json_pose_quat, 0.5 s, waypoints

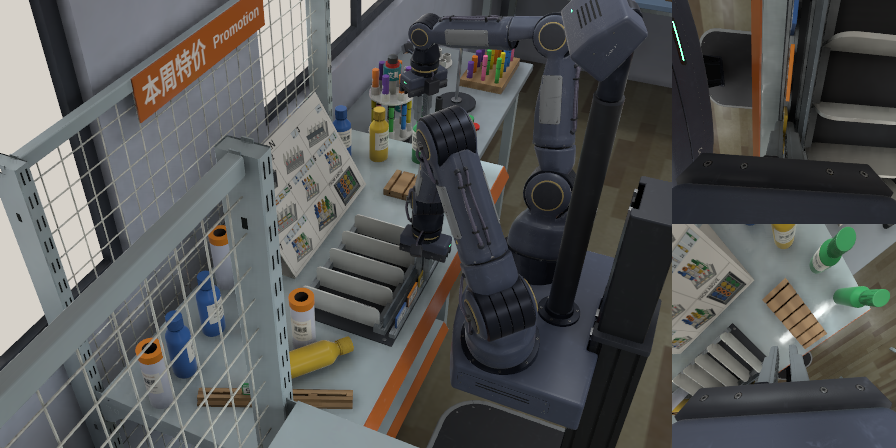R 426 -341 272, 0 1 -100, -57 -82 0, 14. L 294 -36 34, 0 0 -100, 100 0 0, 3. Base. Camera -113 1234 1278, 35 -69 -64, -90 -43 -2
{"right": {"position": [0.426, -0.341, 0.272], "rotation": [0.003, -0.954, 0.299, 0.002], "gripper": 0.014}, "left": {"position": [0.294, -0.036, 0.034], "rotation": [0.001, -0.709, -0.705, -0.001], "gripper": 0.003}, "base": [0.000, 0.000, 0.000]}

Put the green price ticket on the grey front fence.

{"right": {"position": [0.425, -0.341, 0.272]}, "left": {"position": [0.293, -0.036, 0.049], "rotation": [0.000, -0.709, -0.705, -0.001], "gripper": 0.014}}
